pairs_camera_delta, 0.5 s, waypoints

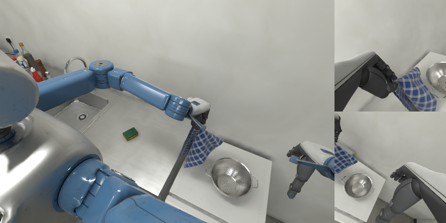R 449 218 669, -4 69 72, 45 -63 63, 136, tips 21 -15 175, 30 148 177, 6 149 178, -18 150 173, -40 147 146. L 161 62 939, 10 60 80, -64 65 -41, 1, tips 24 -45 177, 35 -69 178, 11 -67 177, -15 -61 80, -31 -60 72. Camera 1149, 3 -69 -72

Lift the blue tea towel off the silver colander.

R: position x=+0 y=+0 z=+0 rotation rx=+0.0 ry=+0.1 rz=-0.1 | L: position x=-26 y=-156 z=-109 rotation rx=+10.3 ry=+17.1 rz=+2.2 grip=-1 thumb thumb_x=+1 thumb_y=-35 thumb_z=-12 index index_x=-6 index_y=+15 index_z=-7 middle middle_x=-4 middle_y=+13 middle_z=-8 ring ring_x=+0 ring_y=+0 ring_z=+0 little little_x=+1 little_y=+1 little_z=+0
